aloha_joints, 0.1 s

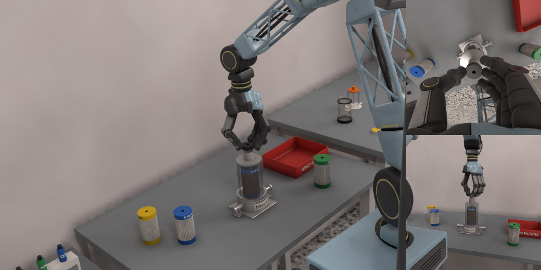R joints 23 20 24 109 -10 53 119, 648 -33 237, -1 0 -100, -39 -92 1, 32, tips 0 -27 176, 30 23 177, 0 28 178, -30 23 177. Torso joints 469. Camera -479 936 966, 74 -53 -42, -62 -78 -11
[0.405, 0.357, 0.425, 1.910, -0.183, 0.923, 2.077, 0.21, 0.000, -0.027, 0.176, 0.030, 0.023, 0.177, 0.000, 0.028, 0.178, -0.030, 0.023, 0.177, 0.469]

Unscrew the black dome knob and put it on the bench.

[0.486, 0.371, 0.527, 1.912, -0.237, 0.928, 1.706, 0.11, 0.000, -0.018, 0.174, 0.030, 0.021, 0.177, 0.000, 0.019, 0.176, -0.030, 0.021, 0.177, 0.469]
